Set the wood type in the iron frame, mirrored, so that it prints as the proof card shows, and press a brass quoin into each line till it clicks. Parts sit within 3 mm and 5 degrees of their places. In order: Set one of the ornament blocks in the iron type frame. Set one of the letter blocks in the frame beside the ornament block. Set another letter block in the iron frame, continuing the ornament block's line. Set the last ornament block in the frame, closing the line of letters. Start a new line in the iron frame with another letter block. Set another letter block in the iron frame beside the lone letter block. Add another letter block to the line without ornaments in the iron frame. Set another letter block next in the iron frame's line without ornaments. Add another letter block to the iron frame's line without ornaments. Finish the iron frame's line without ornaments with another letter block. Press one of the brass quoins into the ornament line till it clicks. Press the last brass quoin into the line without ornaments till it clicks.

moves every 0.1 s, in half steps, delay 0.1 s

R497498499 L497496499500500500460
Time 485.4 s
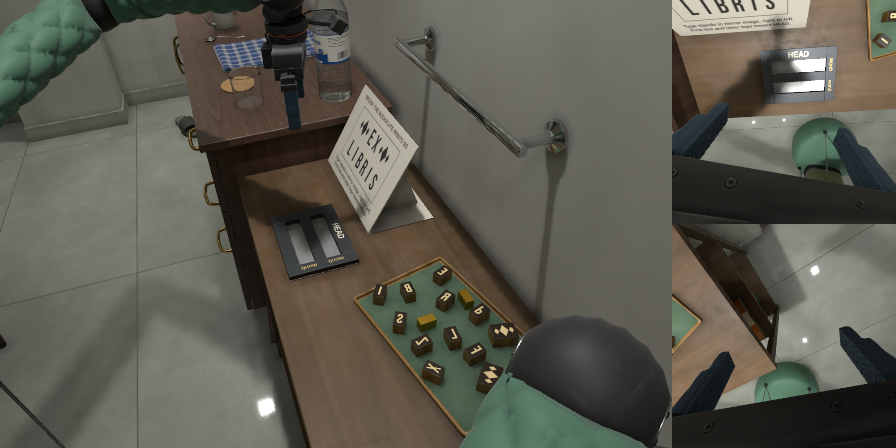C540 R537622292500600500501500400110e451581199 L478605459500600500501500400110e371569523

L501496493500504500460
L508496484500510500460
L521496467500522500460
L536496451500534500463
L552496431502548499500
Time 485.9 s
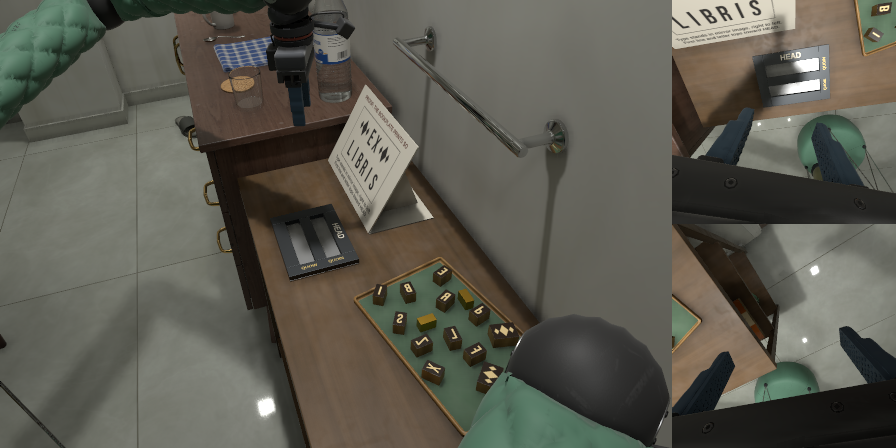C540 R537622292500600500501500400110e451581199 L482605454499600500490500401051e374568522

L566498413502558499500e601458452
L573498403500562500500e610458442
L577496397499564498500e614470436
L578502395499566498500e616478429
L581512391499566498500e617484422
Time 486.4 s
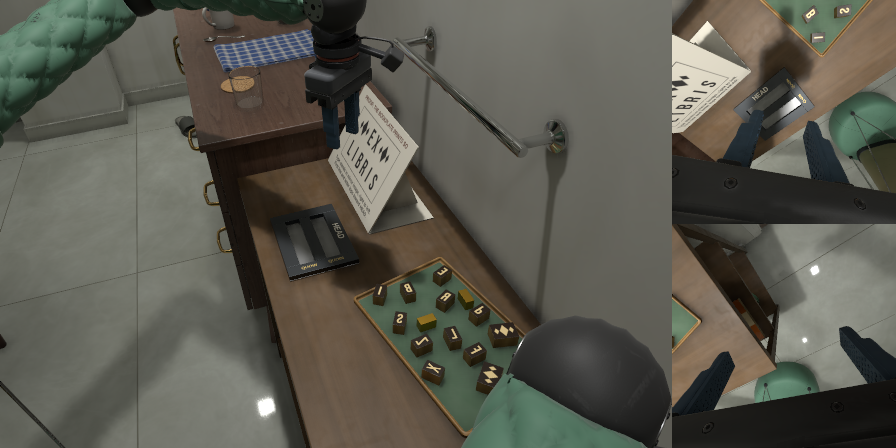C540 R537623292500600500501500400110e451581199 L501605430500600500438500421043e398558510

L580528394500564500500e614496419
L581544393499566498500e615508412
L580562396499566498500e610522410
L579574396499564498500e607534407
L580582394499566498500e607542398
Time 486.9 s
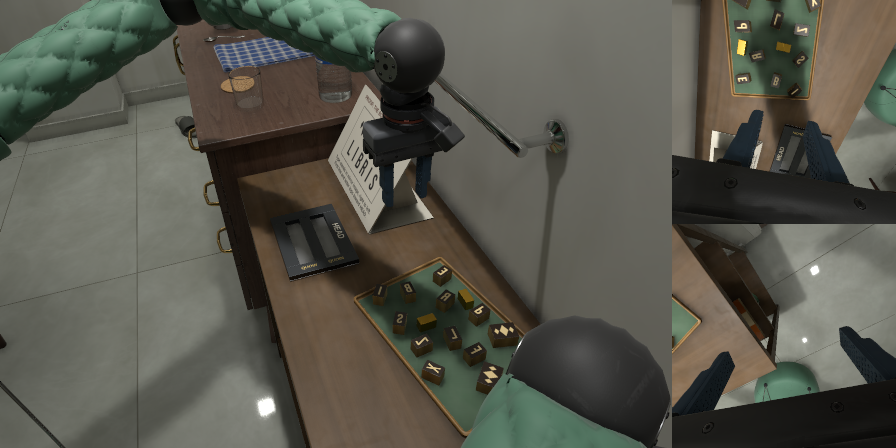C540 R537623292500600500501500400110e451581200 L523617401499600500404499472043e426557489

L581586393499566498500e602548391
L579584398499562498500e594554388
L575584402499558498500e586560387
R497494499 L566584413499550498500e574562392
L554584430500538496500e561566406
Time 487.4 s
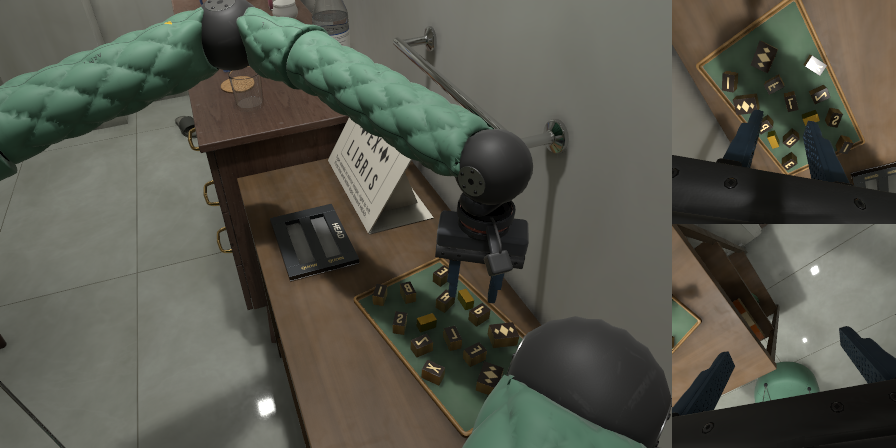C540 R537623292500600500501500400110e451580199 L545641373498600500404499529043e451568462

L539574452500524496500e542560429
L525564470499512498500e531550444
L512546487
L504526498
L499512503
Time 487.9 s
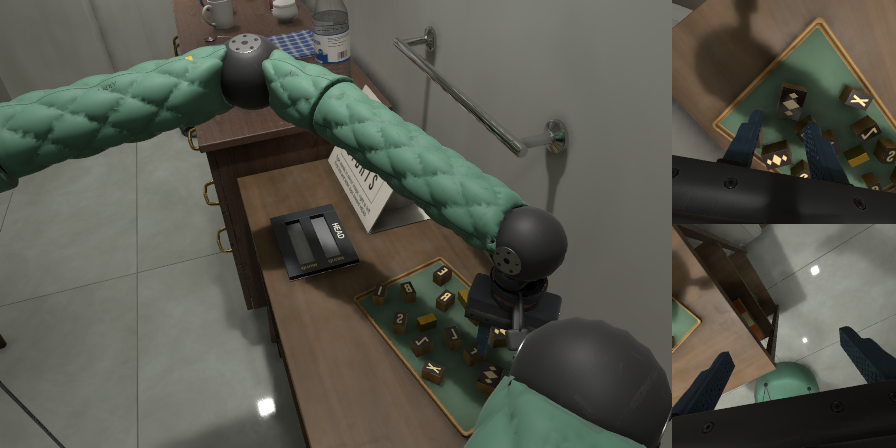C540 R537622292500600500501500400110e451580199 L553658363499600500410499544043e460578447

hold
hold
L499498503
hold
hold
L497494503
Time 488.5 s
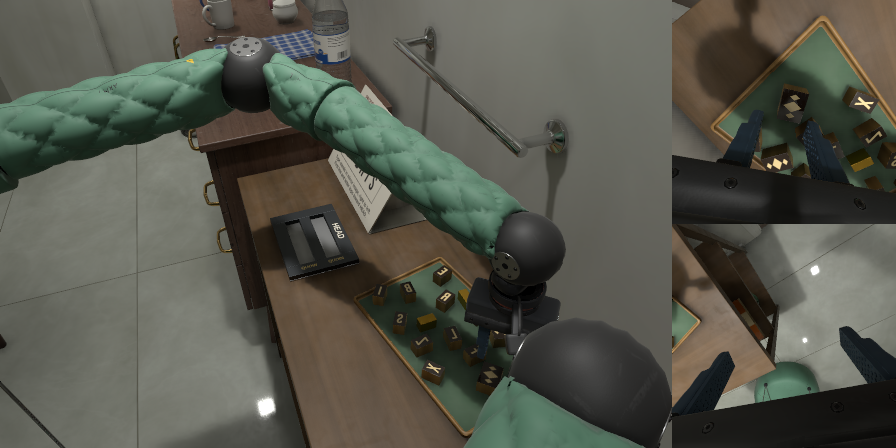C540 R537622292500600500501500400110e451580199 L553660363500600500410500544043e460580447

L495494504
hold
hold
L498498501
L495504498
L491510495
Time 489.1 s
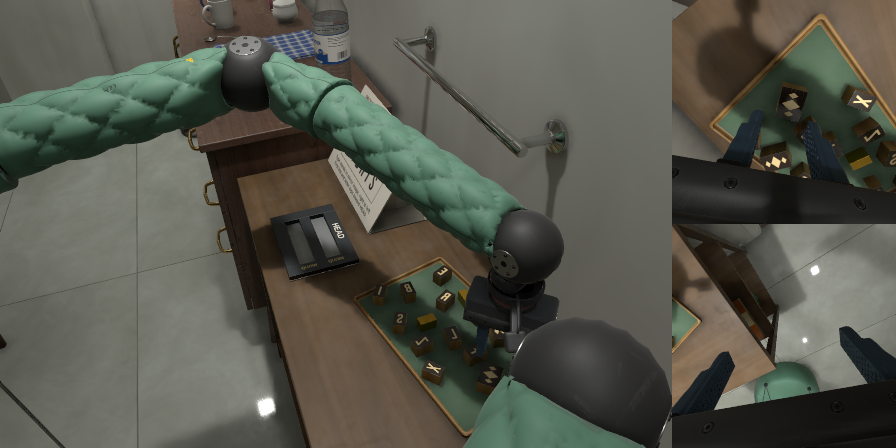C540 R537622292500600500501500400110e451580199 L553660364500600500410500544043e459580448

L487516495500502500500
L487518495
L490524497
L496526500
L498526501e508520482
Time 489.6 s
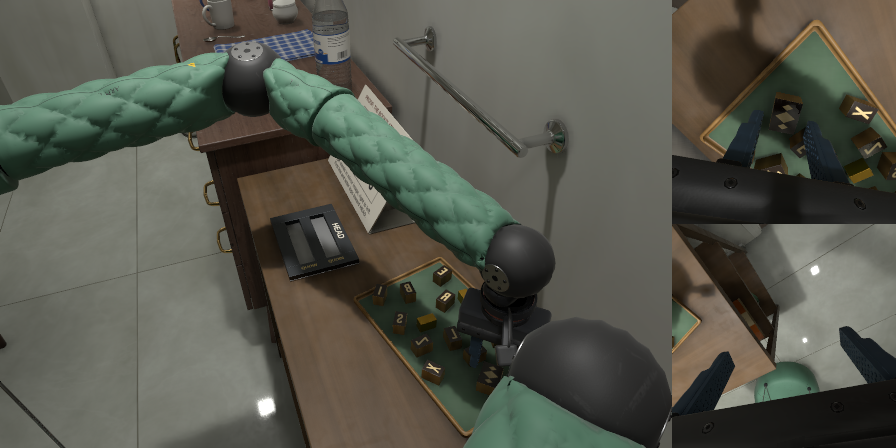C540 R537622292500600500501500400110e451580199 L550665362500600500411500545043e460582448

L498520501
L498508501
L496504502500500500472
hold
hold
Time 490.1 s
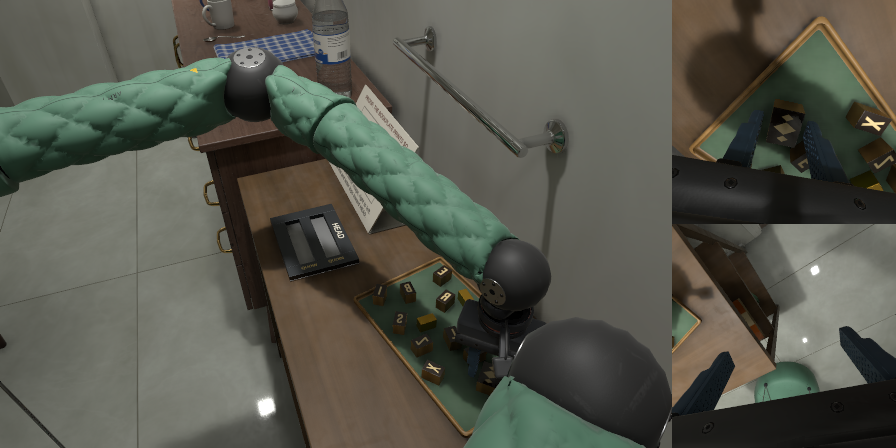C540 R537622292500600500501500400110e451580199 L550670362500600500411500545037e460584447

hold
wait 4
L497496499
hold
hold
hold
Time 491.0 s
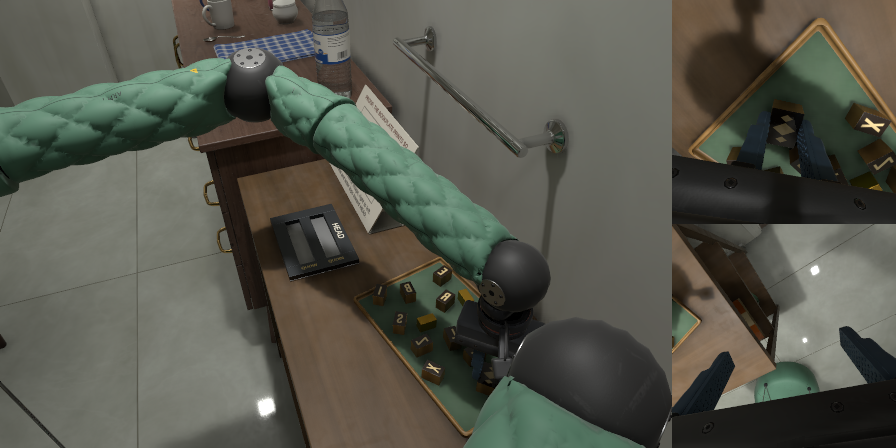C540 R537622292500600500501500400110e451580199 L550670362500600500411500545029e460584447

L499484503499500498500
L497466503
L490446513499498498500
L480436525500494500500
L466442549501488502500e479478539
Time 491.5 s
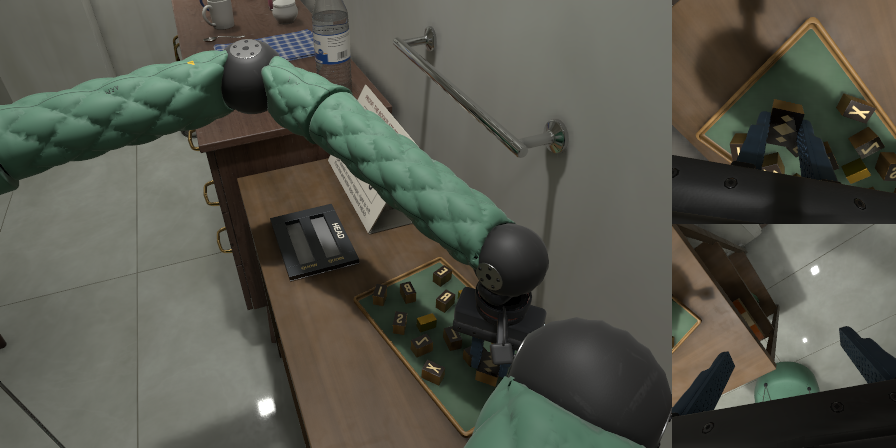C540 R537623292500600500501500400110e451580199 L549662364501600500410501544029e459581449

L451464570499484503500e471482555
L439482588499480503500
L429494601500476504500
L425500607500474504500e442510586
L426498608500474504500e437506584
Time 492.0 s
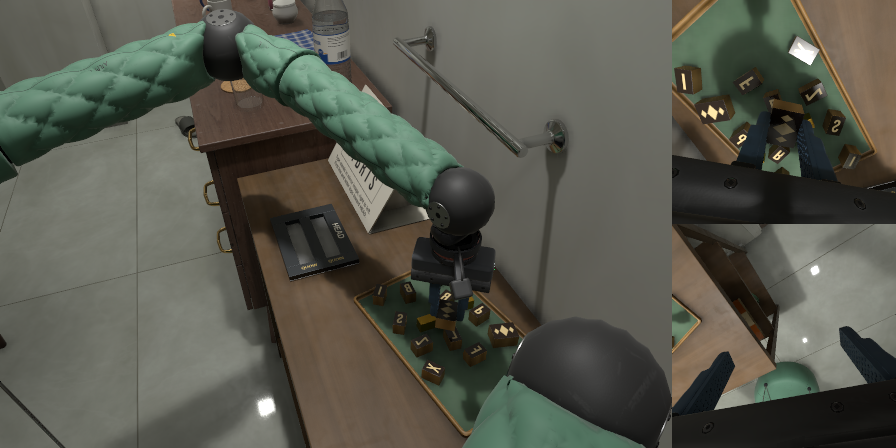C540 R537622292500600500501500400110e451580199 L534656385499600500404499527029e447576470

L425498607500476504500e432506582
L426498604500476504500e430506576
L426498604500476504500e426510573
L428498603500476504500e421512571
L427498606502474504500e421510565
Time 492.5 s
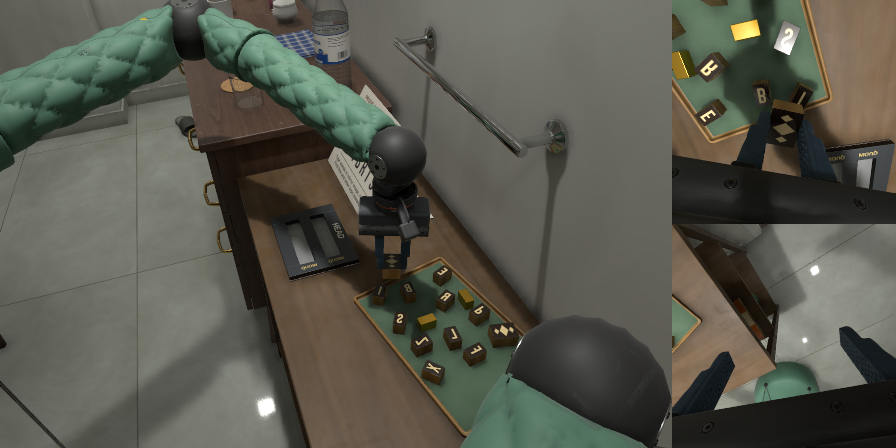C540 R537622292500600500501500400110e451580199 L515656414496600498400496504029e425575494

L426498604502474504500e416512563
L425498602502476504500e417512556
L424498605500476504500
L427496601500478504500
L432498597502480504500
